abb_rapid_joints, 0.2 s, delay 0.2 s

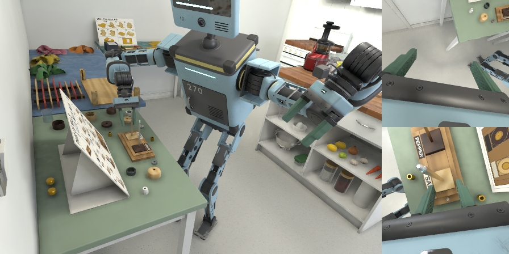R joints 90 65 -74 130 -104 61 1, 427 -190 84, 23 44 -87, 89 -46 0, 43. L joints 117 67 -40 69 96 -115 -40, 497 527 390, 33 -39 -86, -76 -65 0, 110. Torso joints 404. Base. Camera 1127 622 678, -73 -48 -49, -60 80 11
T_ROB_R: MoveAbsJ [89.9,65.4,-73.7,130.2,-104.4,60.9,0.8], vmax, fine, tool0;
T_ROB_R: g_MoveTo 42.5;
T_ROB_L: MoveAbsJ [116.8,67.3,-40.4,69.4,95.7,-114.9,-40.4], vmax, fine, tool0;
T_ROB_L: g_MoveTo 110.0;
Set_torso [403.8];
Set_base [0.0,0.0,0.0];

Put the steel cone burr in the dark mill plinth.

T_ROB_R: MoveAbsJ [89.2,74.1,-70.1,132.0,-108.3,61.6,16.7], vmax, fine, tool0;
T_ROB_L: MoveAbsJ [116.9,67.2,-40.4,69.3,95.7,-114.9,-40.4], vmax, fine, tool0;
